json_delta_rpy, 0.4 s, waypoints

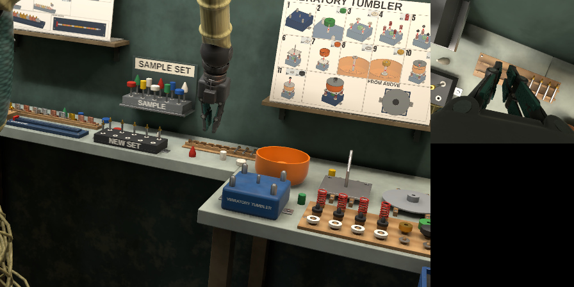R 740 -45 80, 16 27 -95, 73 -68 -7, 13. Camera -31 -1448 520, 47 83 -30, 88 -47 8

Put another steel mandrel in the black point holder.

{"arm": {"position": {"x": 85.4, "y": -33.2, "z": -26.3}, "rotation": {"roll": -15.6, "pitch": 9.5, "yaw": -5.1}}}
